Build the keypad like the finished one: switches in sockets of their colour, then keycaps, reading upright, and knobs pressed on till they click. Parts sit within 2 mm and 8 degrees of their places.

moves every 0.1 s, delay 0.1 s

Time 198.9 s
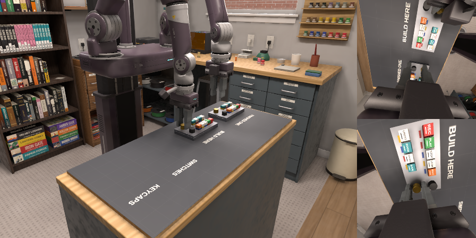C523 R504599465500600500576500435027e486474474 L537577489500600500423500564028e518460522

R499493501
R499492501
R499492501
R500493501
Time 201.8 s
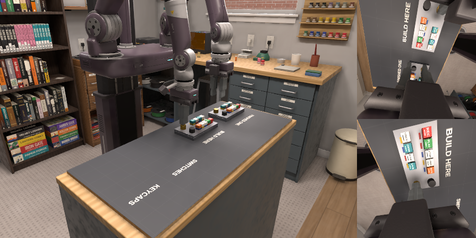C523 R504595466500600500576500435000e484471474 L537577489500600500423500564028e518460522

hold
R500499501500500500530
hold
R499499501
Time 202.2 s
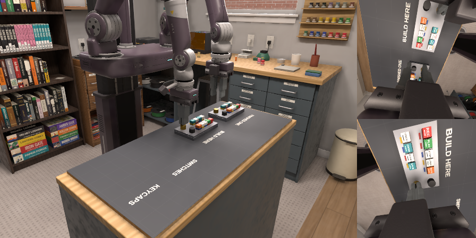C523 R504595466500600500576500435030e484471474 L537577488500600500423500564028e518460522

hold
R499493500
R499482500
R497468499
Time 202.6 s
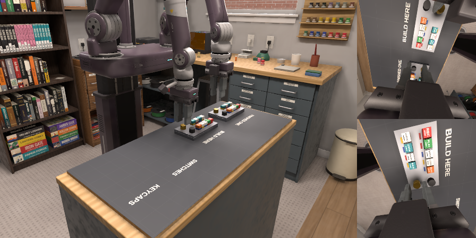C523 R504593465500600500576500435030e483471474 L537577488500600500423500564028e518460522

R493457497
R487456493
R481465489
R481478488
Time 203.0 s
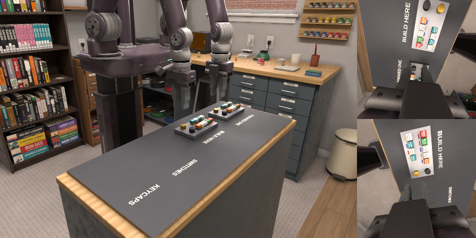C523 R499576462501600500576499435030e471456477 L537577489500600500423500564028e518460522

R486490490
R491498495
R496500498
hold
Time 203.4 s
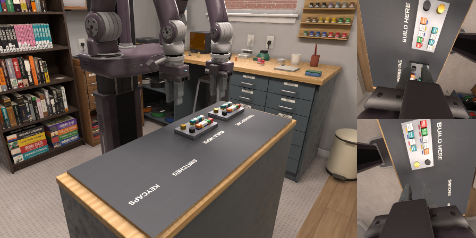C523 R495574459500600500576500435030e468454476 L537577488500600500423500564028e518460522

hold
hold
hold
hold
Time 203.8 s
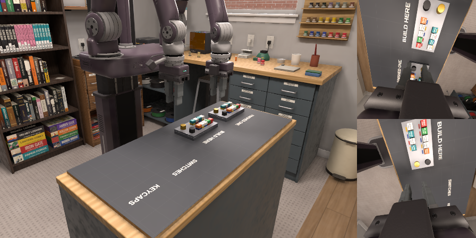C523 R495574459500600500576500435030e468454476 L537577489500600500423500564028e518460522

hold
hold
hold
hold
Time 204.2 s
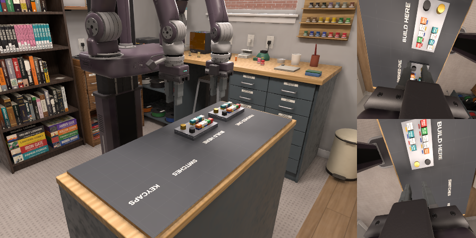C523 R495574459500600500576500435030e468454476 L537577488500600500423500564028e518460522

done
